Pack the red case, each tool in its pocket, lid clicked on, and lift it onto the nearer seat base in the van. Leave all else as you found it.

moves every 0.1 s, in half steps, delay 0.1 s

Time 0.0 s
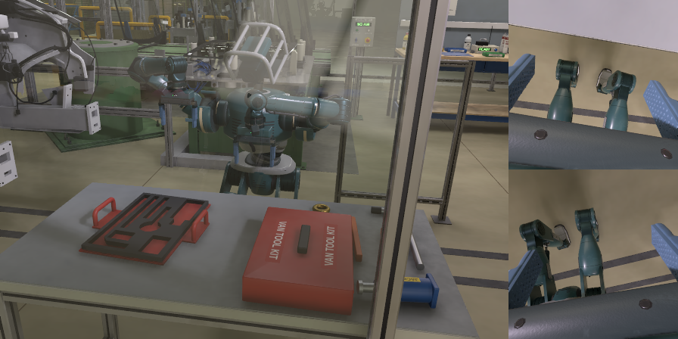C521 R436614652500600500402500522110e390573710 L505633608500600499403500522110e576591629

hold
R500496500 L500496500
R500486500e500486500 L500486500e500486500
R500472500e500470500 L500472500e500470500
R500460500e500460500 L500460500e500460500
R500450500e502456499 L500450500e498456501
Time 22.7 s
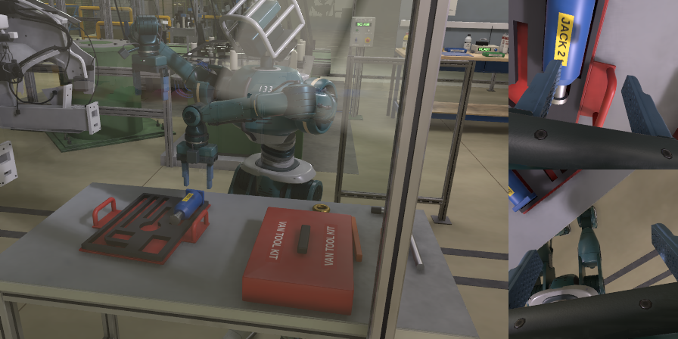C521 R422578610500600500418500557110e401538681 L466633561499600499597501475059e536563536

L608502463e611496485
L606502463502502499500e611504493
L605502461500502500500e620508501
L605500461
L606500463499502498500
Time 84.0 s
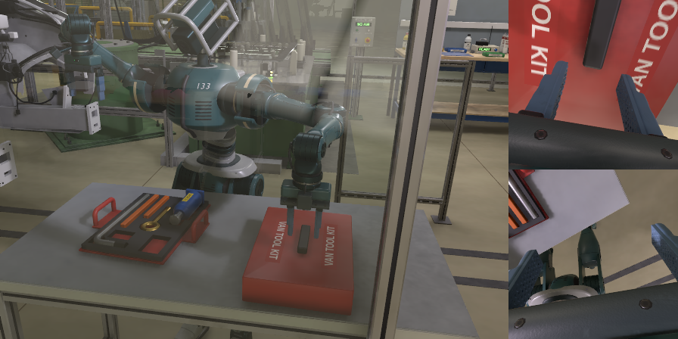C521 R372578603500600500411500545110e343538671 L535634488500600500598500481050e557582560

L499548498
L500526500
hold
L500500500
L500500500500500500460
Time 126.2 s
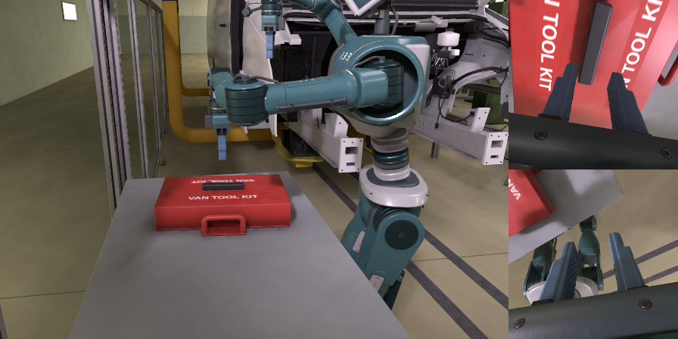C518 R512520610500600500515500599032e567481660 L477583538500600500507500400032e496533465

hold
hold
hold
hold
B498499504
B491496517
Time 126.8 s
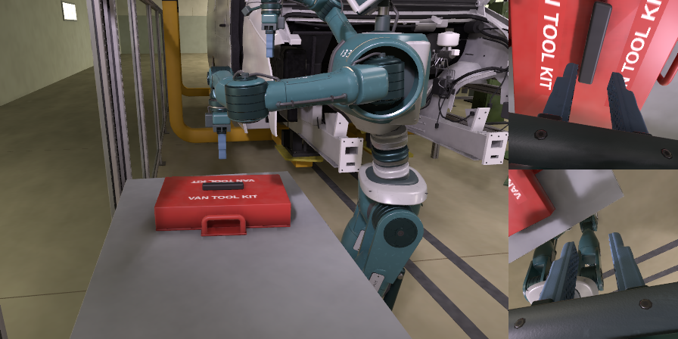C518 R512520610500600500515500599032e567479660 L477583538500600500507500400032e496531465

B482492535
B474489550
B470487557
B472487554
B479490542
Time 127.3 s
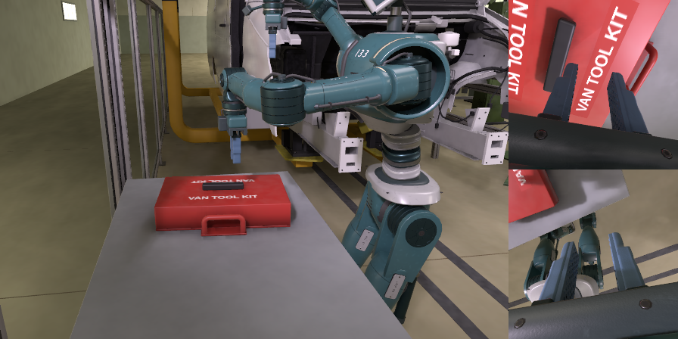C518 R514520602500600500502500600032e562479659 L489583526500600500520501402032e517531456

B489495523
hold
hold
hold
hold
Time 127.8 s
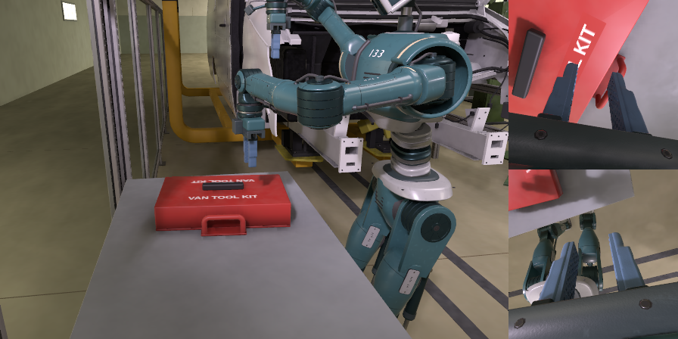C518 R515520598500600500494500600032e559479658 L496583519499600500528501404032e530531452

hold
hold
hold
L500500502
L504502508504502498500
L508506520510504498500
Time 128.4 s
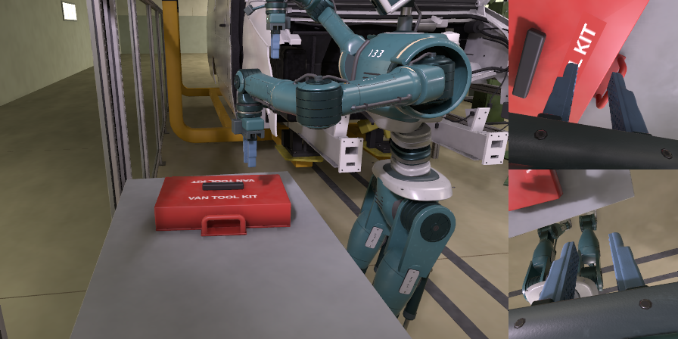C518 R515520598500600500494500600032e559479658 L496583520500600500528500404032e530531452

L512510532518506496500
L516512546524508494500
L522512560530508492500
L528508574538510492500
L530502582546510490500e508536500
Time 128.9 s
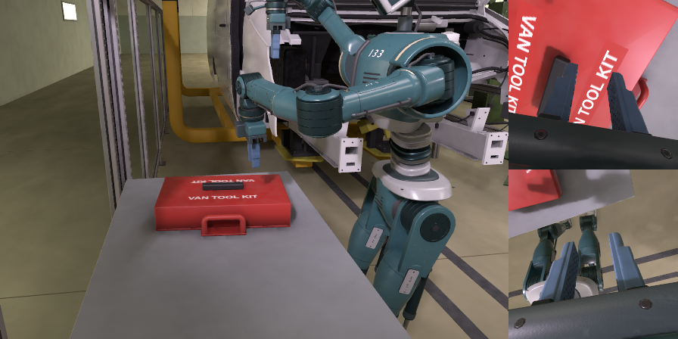C518 R515520598500600500494500600032e559479658 L500586530505598518523516404032e531537453

L532494590552508490500e510540500
L532484594558506490500e512548504
L530472598562504492500e516554502
L524456596568498492500e522558502
L516442590572492492500e526562502
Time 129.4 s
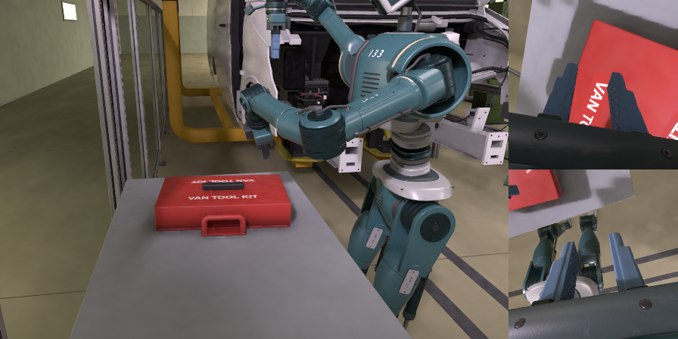C518 R515520598500600500494500600032e559479658 L508583554515578561519558421032e533548453

L504430578574484492500e532566502
L488422562574476492500e536568504
L470416542574468492500e542568504
L450420518572458490500e548568506
L430428490566450486500e554568506
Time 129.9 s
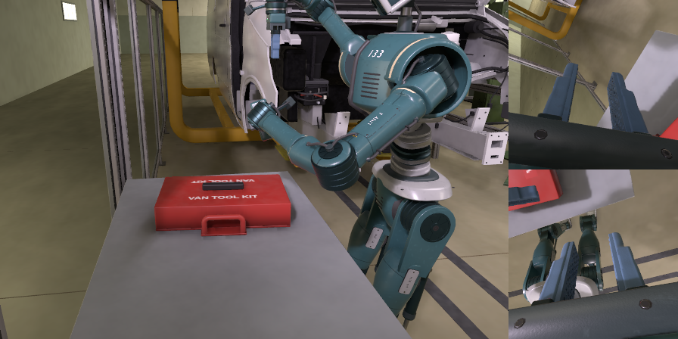C518 R515520598500600500494500600032e559479658 L507564572505523597533592477032e542565454

L416440464562442484500e558566508
L406452442558436480500e558562512
L400466422552430476500
L400486402544428470500
L408514384538428464500e560550524
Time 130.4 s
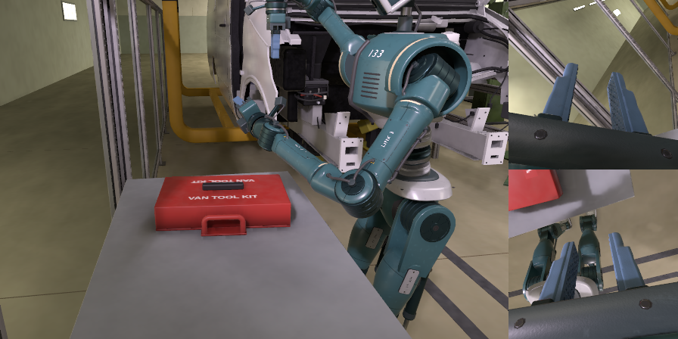C518 R515520598500600500494500600032e559479658 L485549561453474584539579547032e556581457

L418548370532428458500e564550528
L436582364524430452500e566546528
L458606364518434446500e564540526
L482622370514440442500e562534528
L500616382516446440500e552528532
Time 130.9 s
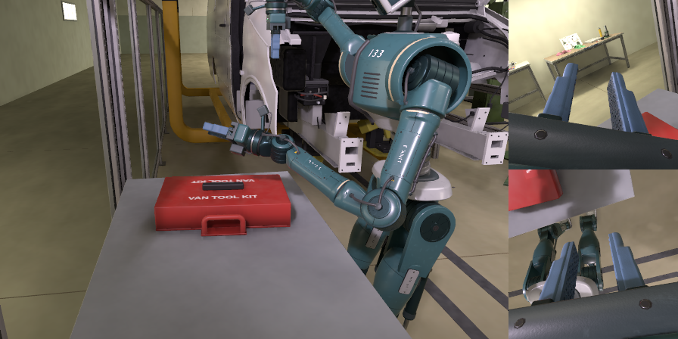C518 R515520598500600500494500600032e559479658 L466564528406488531521549584032e572592463

L510592400524454444500e536522538
L516568420530460448500e520518546
L522552440534468450500e510516550
L528546458536474452500e506512548
L536544474534480456500e506510544
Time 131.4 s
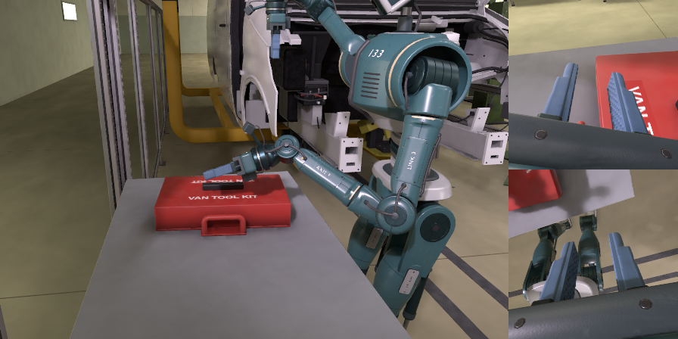C518 R515520598500600500494500600032e559479658 L469587503406535496504521598032e581598472

L540540484530486460500e506508540
L540536492528492464500e506506536
L538530500524494470500e504504532
L536524504520496474500e504504526
L532518506518500478500e502502522
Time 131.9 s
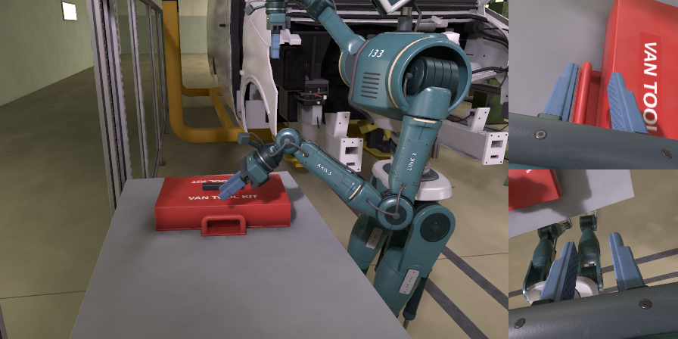C518 R515520598500600500494500600032e559479658 L479598499425566500495494600032e583600482

L526514506514500482500e502500518
L518510504510500488500e502500512
L512506502506500492500e500500506
Le500500504
hold
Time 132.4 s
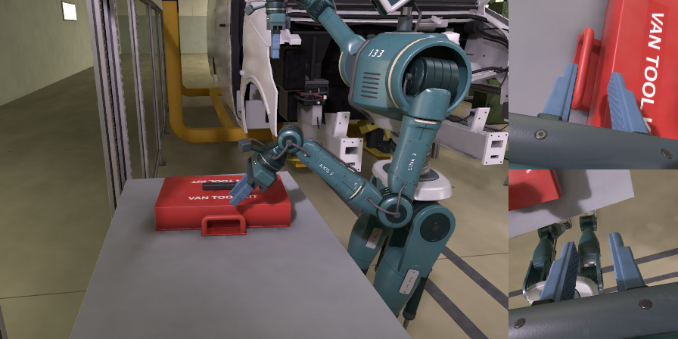C518 R515520598500600500494500600032e559479658 L485601500435576509493483598032e584600486

hold
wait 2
R498502496498502500500
R496506490496504498500
R494512484494504498500
R492516476490506498500
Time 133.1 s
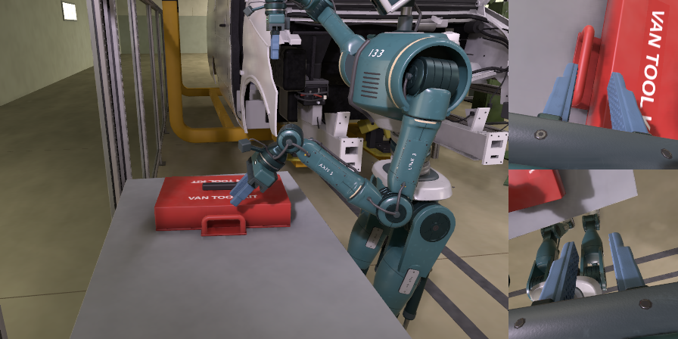C518 R515521596501600498495502600032e558479658 L485601500435576509493483598032e583600487

R490518470488510496500e480514498
R488522464486514494500e476518498
R486526458482516494500e474518496
R486528452480518492500e474518496
R486530448478520490500e470524496
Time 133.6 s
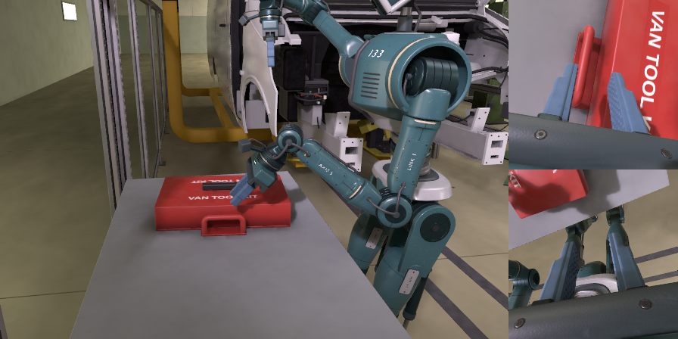C518 R511527587504599485507515599032e553482657 L485601500435576509493483598032e583601486

R484532442476524488500e468528496
R484534436472526484500e466532496
R484534432470528480500e466536496
R484534428470532478500e464540494
R484534426470536474500e464546494
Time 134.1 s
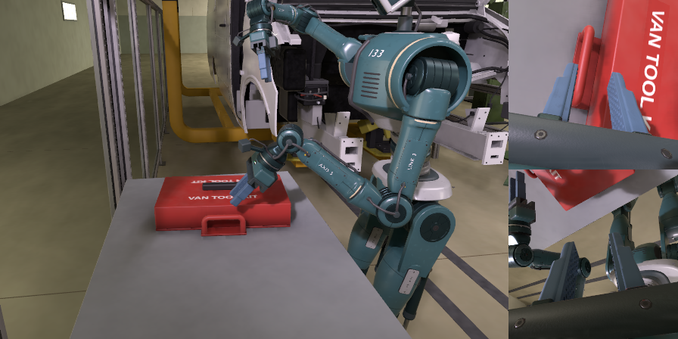C518 R507536570511591460533534588032e544490655 L485601500435576509493483598032e583600487

R484534424468540470500e466552496
R482532424466542466500e468556496
R480530426466544462500e470560496
R478528428466548456500e472568496
R474528430464550452500e476572496
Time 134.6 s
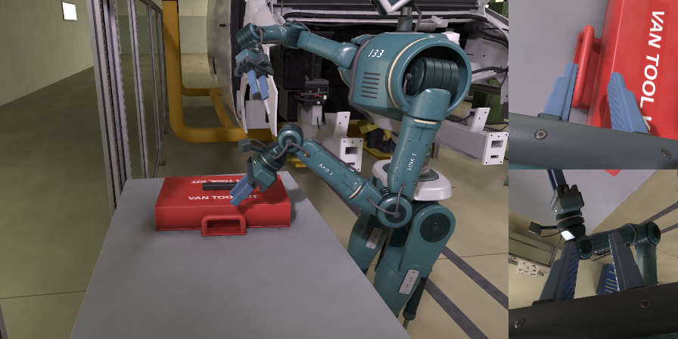C518 R503544550516571431573538556032e534503653 L485601500435576509493483598032e583600486

R470528436464552448500e480572494
R466528442466552442500e484576494
R460532450466554438500e488584494 Le498500500
R454536460464556434500e496586496
R450542470464558432500e502588494
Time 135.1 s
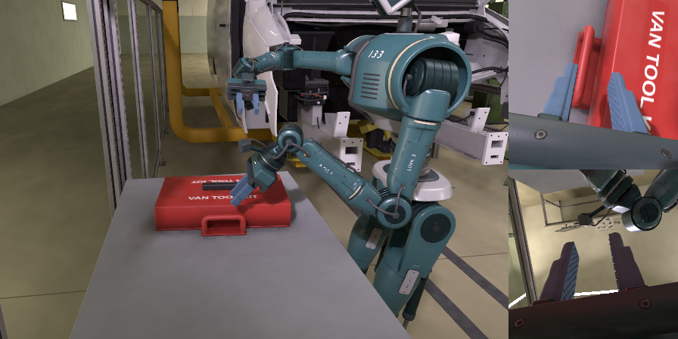C518 R494553535504539408600501505032e529523651 L485601500435576509493483598032e583601487

R448550480466558430500e510590496
R446560492466558428500e516590494
R444570506464558426500
R446580518464560426500
R452592530466560428500
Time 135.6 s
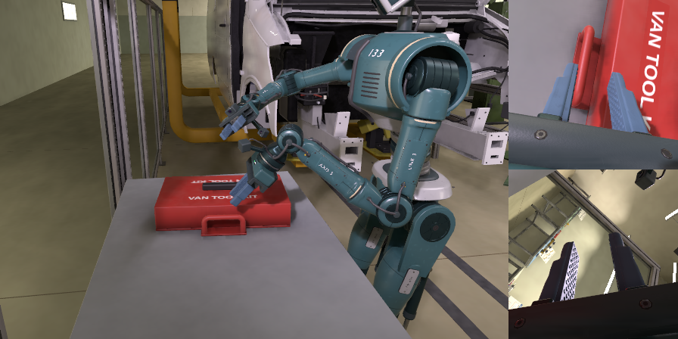C518 R480569532470516406569436467032e532546649 L485601500435576509493483598032e583600486

R460598540466560428500e542582496
R464574532458560432500e542580486
R464498504442558442500e530578464
R464428484432554454500e520572446
R464402490428550458500e516568436
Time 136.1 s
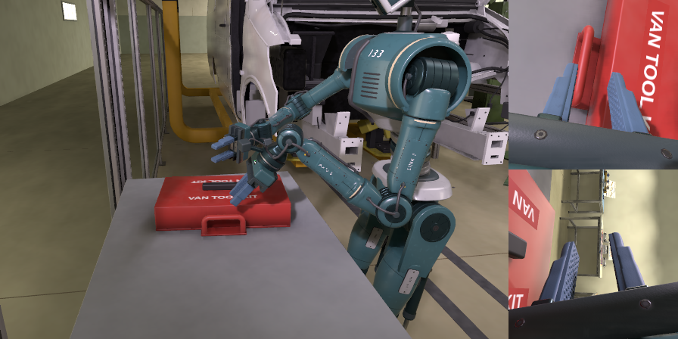C518 R469581538432509427501401486032e541567645 L485601500435576509493483598032e583601486

R466414512430548456500e522564434
R472438532434546454500e530562436
R478462548438542452500e534558438
R484484558440540452500e538552440
R490506564444540450500e540546442
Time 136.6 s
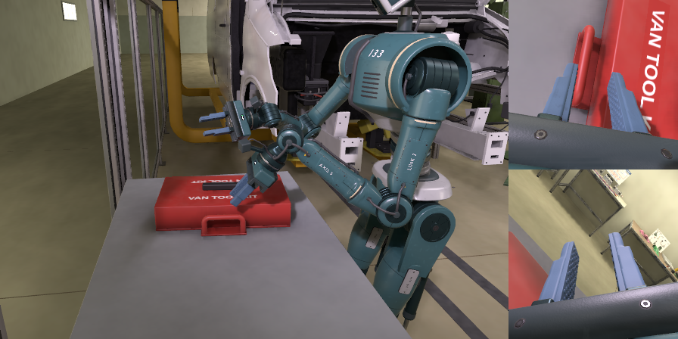C518 R462565545410509458469420551032e548584629 L485601500435576509493483598032e583600486

R496522564448538450500e540540444
R506536562452534450500e542536448
R514544560456530452500e542532452
R520548556460528456500e540526456
R526552550464528458500e538522460
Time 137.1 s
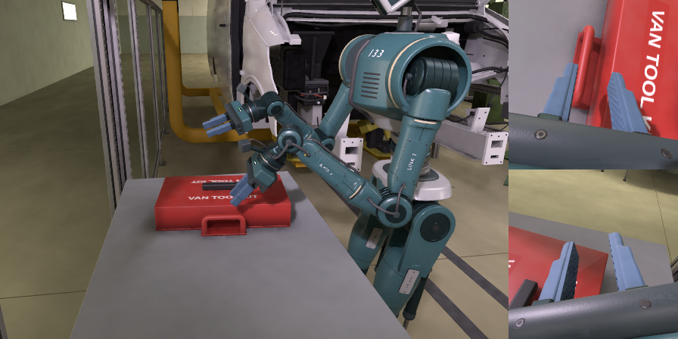C518 R463573561410537478465469588032e559594615 L485601500435576509493483598032e583600486

R530560546468526458500e538518464
R534568542472522458500e538516470
R538572536476520460500
R538570530480518462500
R536562524484516468500
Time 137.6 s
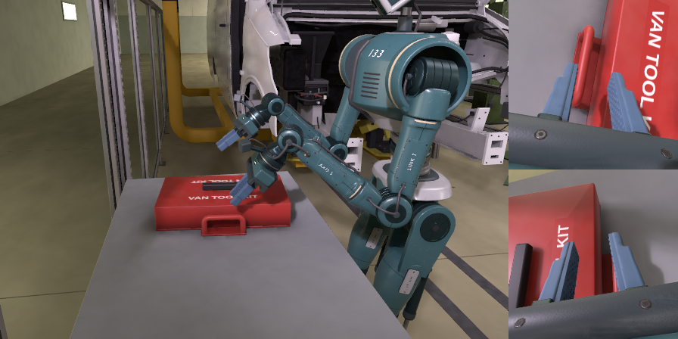C518 R473591572425563482481505598032e569599607 L485601500435576509493483598032e583600486

R532550520488512474500
R526538514490510480500
R518524510494506486500
R510512504496504492500
hold
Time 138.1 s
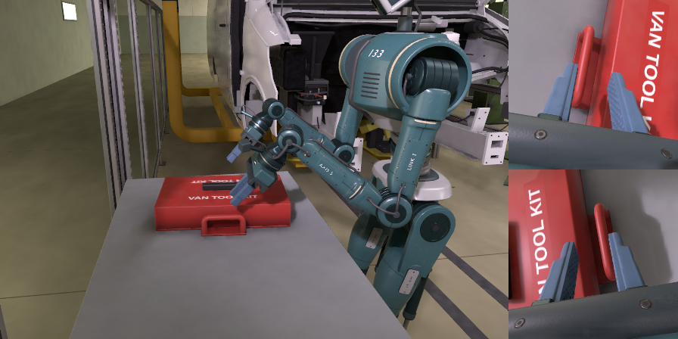C518 R480601576437575482493517598032e574600605 L485601500435576509493483598032e583600486

R500500500
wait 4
R498500500
hold
hold
hold
R500518502 L498516498
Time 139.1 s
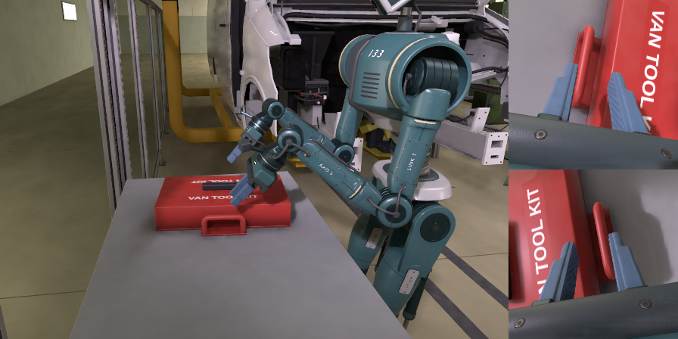C518 R480601576437575482493518598032e574600605 L485601500435576509493483598032e583600486

R502536502502498498500 L498532496500500502500
R502544500 L498540496
R502544498 L500538498
R502544500 L500538498
R502540500 L500536498
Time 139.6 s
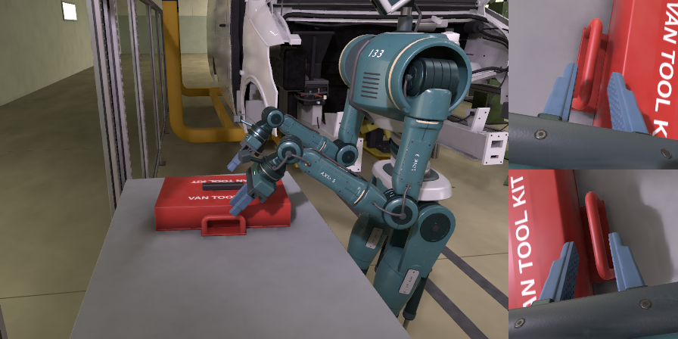C518 R480610577438576482493517598032e578601606 L485609500435575509493483598032e587601486

R500536500 L500534500
R500534500500500498468 L500530502500498500468
R500520496 L500516504
R500506492 L500504508
hold
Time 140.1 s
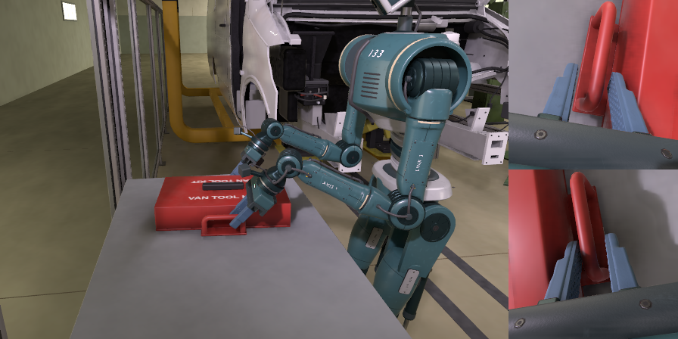C518 R480619576438577482493517598020e582601606 L485616500435575508492483598032e591602486

hold
hold
hold
hold
hold
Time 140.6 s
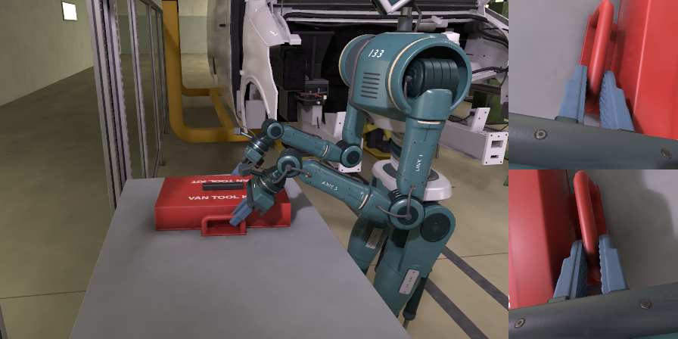C518 R480618576438577482493517598014e582601606 L485616500435575508493483598014e591602486

hold
R500480500 L500480502
R502458500 L500458502
R510434500 L506432502
R520420500 L518414502
R548426502 L544416502
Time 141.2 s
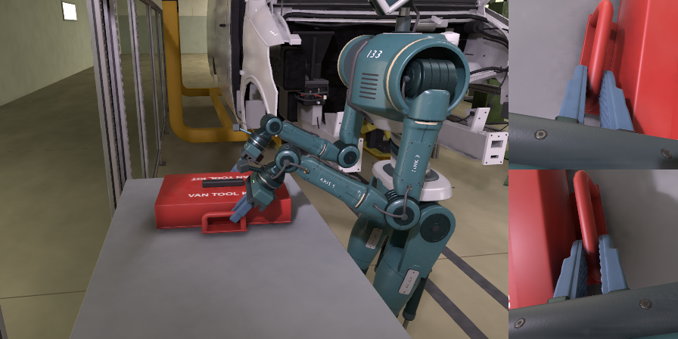C518 R481614576440578483493516598014e579601606 L485612501437577509493483598014e588602486

R568444504e546504498 L564436506
R578466506e564504500 L574458506
R574484504e568504508 L570474506502498504500
R558490502 L554480504
R542490502 L538480504
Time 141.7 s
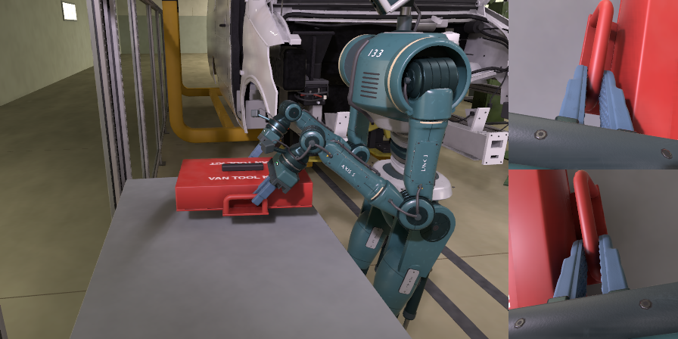C518 R496604577439577483493516598014e590602606 L501602502436576508493484598014e598602486

R522488500498500504500 L520480502
R510490500
hold
hold
R504490500498500502500
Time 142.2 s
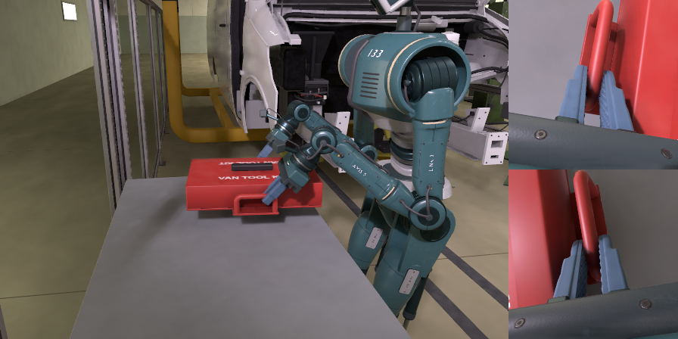C518 R501604578439577483493516598014e595602607 L506602502436576508494484598014e604602486

L504484500 B500499500
L504486500502498502500 B500497500
L504486502 B499494499
B499492499
B499490499
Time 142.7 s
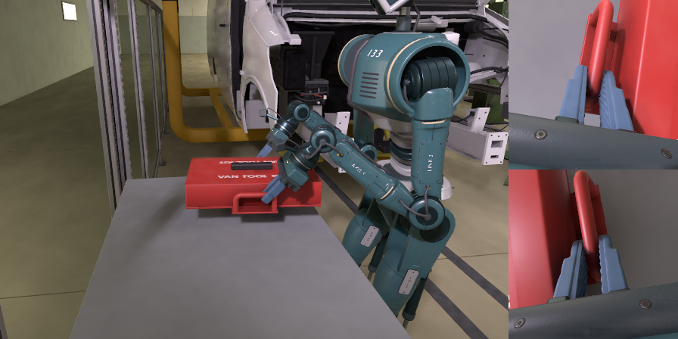C518 R501604579438577483493517598014e595602608 L505602503435576508494484598014e603602487

B498488499
B498485499
B498483499
B498481499
B497480498
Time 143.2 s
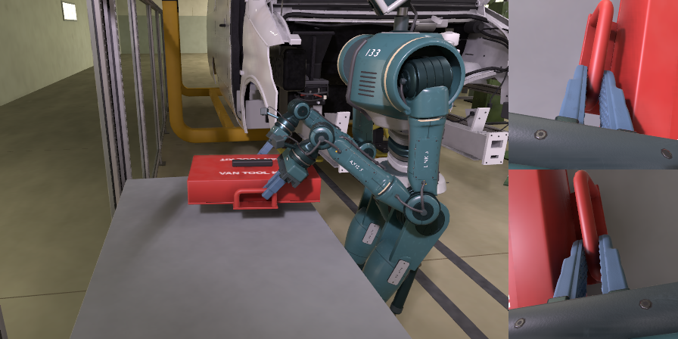C518 R502604586438577483494517598014e596602616 L506602511435576509494484599014e603602494

B496478498
B496475498
R506490500 B496473498
B496472498
B496470498
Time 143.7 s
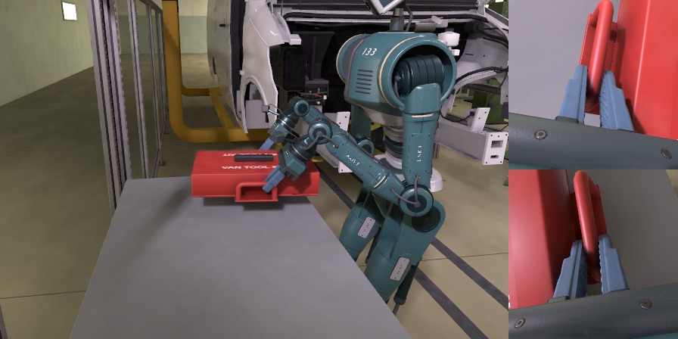C518 R503604600438577483495517598014e598602628 L506602524435576509495484599014e604602507

B496469498
B496467497
B495466497
B495464497
B495463497
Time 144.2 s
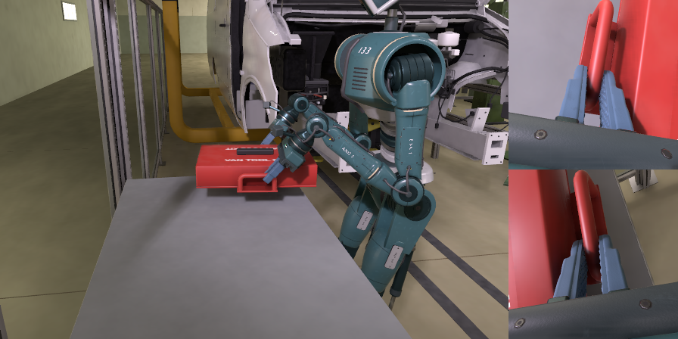C518 R505604618438577484495517598014e599602645 L507602542436576510496484599014e605602524

B495462497
B495462497
B494461497
B494460497
B494460497
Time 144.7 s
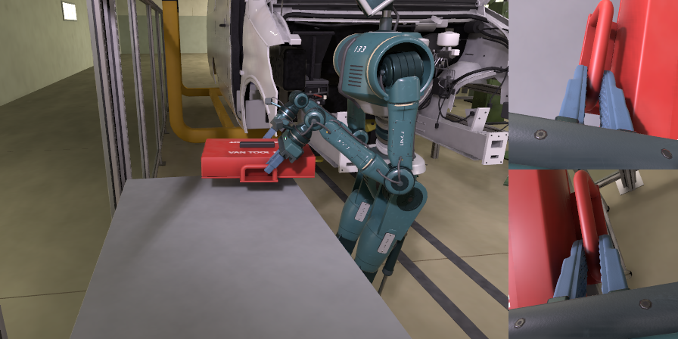C518 R507604639438577485497517599014e602602666 L509602564436576511497484599014e606602544

B495459497
B495459497
B494459497
B494459497
L506486500 B494459497
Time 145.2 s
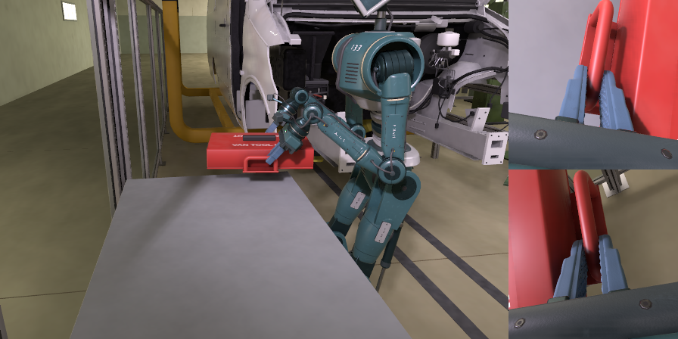C518 R510604662437577485498517599014e605602688 L510602587436576511498484599014e608602566

B494459497
B494459497
B495460497
B495461497
B495462497
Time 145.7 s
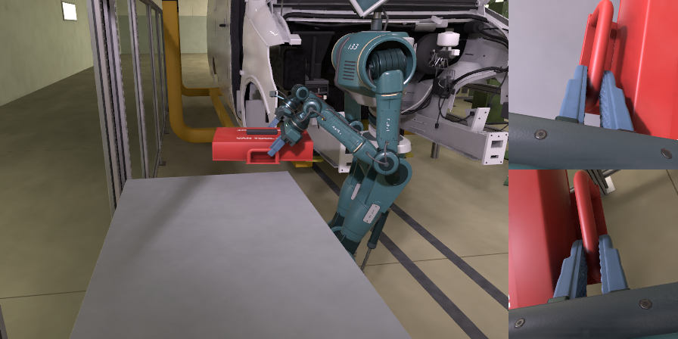C518 R513604685437577486499517599014e608602710 L513602610436576512499484599014e610602588

B494462497
B495463497
B495465497
B495466498
B495467498
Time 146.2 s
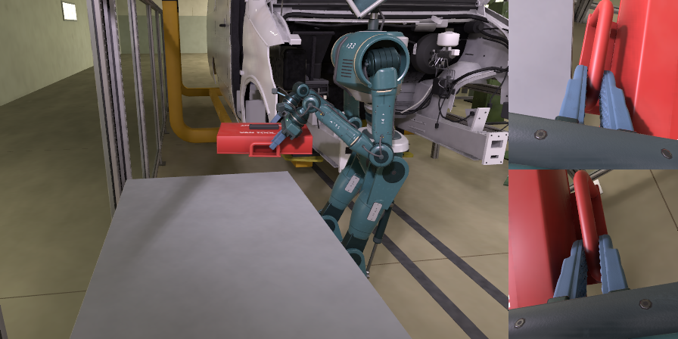C518 R516604707437577487500517599014e612602730 L515602631436576513500484599014e611602608

B496468498
B496470497
B496472497
B496474498
B497475499
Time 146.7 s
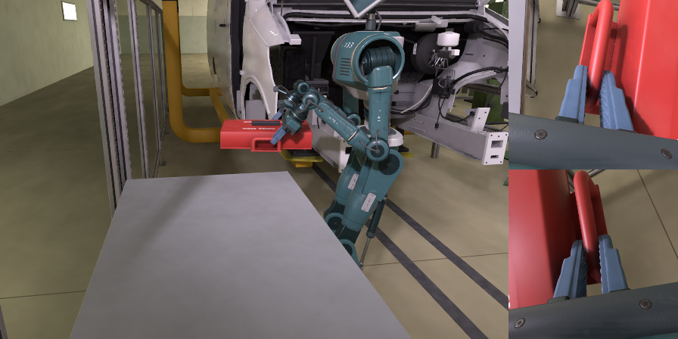C518 R518604724437577487501517599014e614602747 L517602649436576513501484599014e613602625

B497477498
B497479498
B497481499
B498483499
B498486499
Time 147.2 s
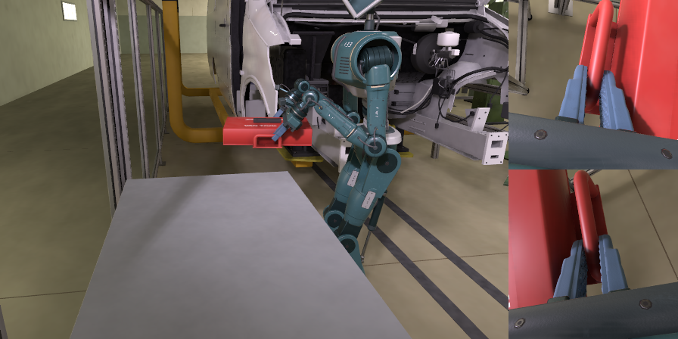C518 R520604737437577488501517599014e617602759 L518602661436576514502484599014e615602637

B498488499
B498490499
B499492499
B500494499
hold
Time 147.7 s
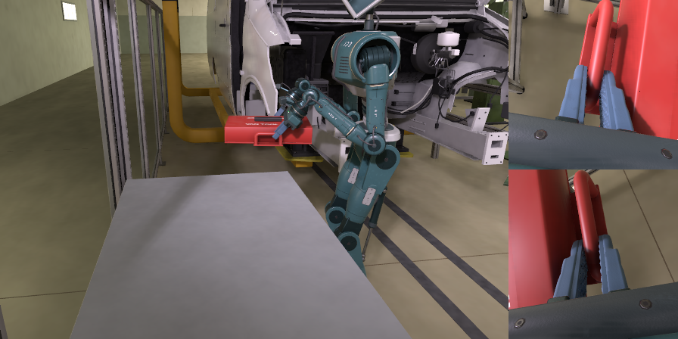C518 R522604743437577488502517599014e618602765 L519602668436576514502484599014e615602643

hold
B502500498
B506500495
R504492500 B512500491
B517501487
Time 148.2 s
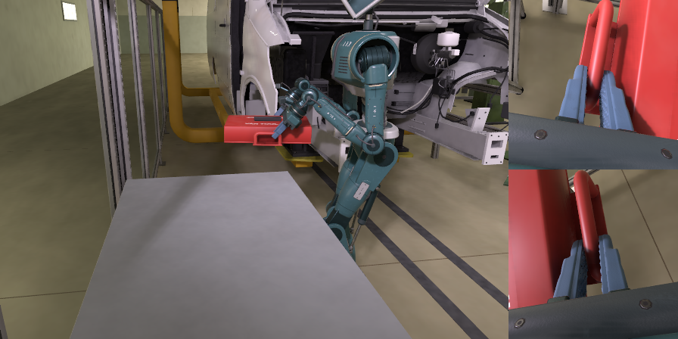C518 R521603744437577488502517599014e617602766 L518602669436576514503484599014e614602644

B521501483
B525501479
B529501476
B533502473
B537502470
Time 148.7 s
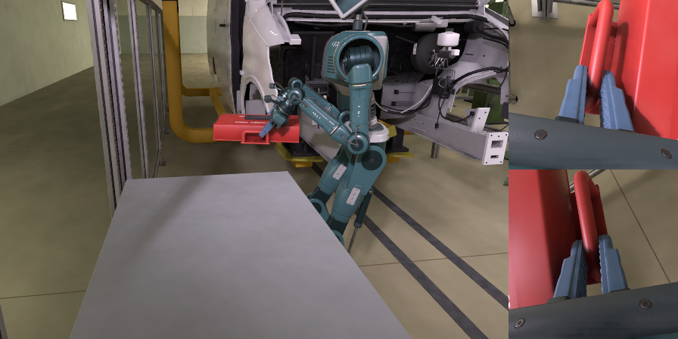C518 R512604751436577493509517598014e609602766 L504602676437576519510484598014e598602645

B541501467
B545501464
B548501460
B552502457
B555502455
